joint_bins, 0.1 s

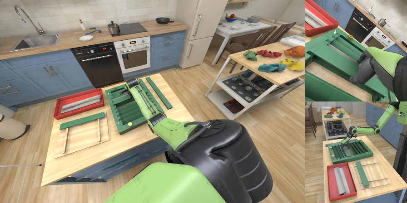R joints 33 5 73 -71 6, 662 -208 56, -2 -1 -100, 99 -13 -2, 26, tips 15 19 124, 15 74 125, 7 45 63, -10 43 56. Torso joints 777. Base. Head -35 52. Camera 112 -43 675, 51 -35 -79, -57 -82 0

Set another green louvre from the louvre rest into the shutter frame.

118 128 139 141 128 29 128 128 128 128 128 128 128 128 128 128 128 128 128 128 128 128 128 128
